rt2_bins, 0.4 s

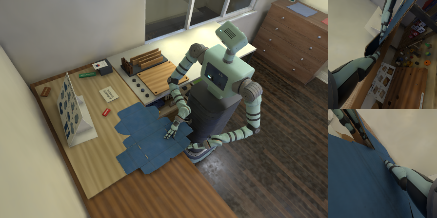R 447 32 775, 33 1 -94, 90 28 32, 26, tips 47 87 63, 22 121 80, 4 130 84. L 413 228 763, 41 -3 -91, -77 52 -37, 24, tips 47 -87 63, 22 -120 81, 4 -127 87. Base. Camera 1027 531 2050, -42 -45 -79, -80 60 9

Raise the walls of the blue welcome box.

0 128 128 128 128 128 128 221 128 128 128 128 128 128 128 128 128 141 138 139 147 121 101 175 128 128 128 128 128 128 128 128 128 128 128 128
